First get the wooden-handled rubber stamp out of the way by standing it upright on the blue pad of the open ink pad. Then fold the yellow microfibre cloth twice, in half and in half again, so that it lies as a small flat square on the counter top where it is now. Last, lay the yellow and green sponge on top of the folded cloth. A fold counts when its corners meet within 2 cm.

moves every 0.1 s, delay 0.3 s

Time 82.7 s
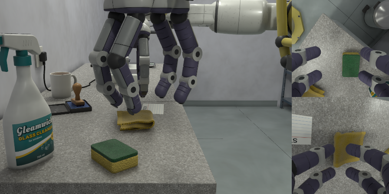C514 R491546475502592461506461408022t529476735i529524734m471524735r471476734e537489614 L497534391502600500420502440085t529555735i529445735m471445734r471555734e588442317

R518480550502499499500 L482512506
R519480550 L492506503
R519481548503500498500e518489536 L497501501
R518482546503500498500e519487534
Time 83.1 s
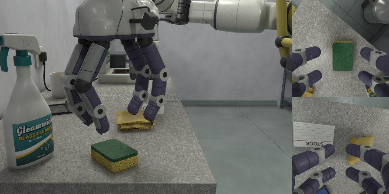C514 R498536495500593463506463407022t529476735i529524734m471524735r471476734e543485633 L484544397502600500420502440085t529555735i529445735m471445734r471555734e576443328

R516483545503499499500
R512487535
R508493523
R504497511502500498500
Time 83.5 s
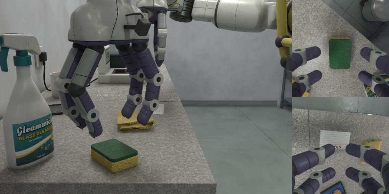C514 R506528515499593464506464407022t529476735i529524734m471524735r471476734e551481650 L481546398500600500420501440085t529555735i529445735m471445734r471555734e575443329

hold
hold
hold
hold
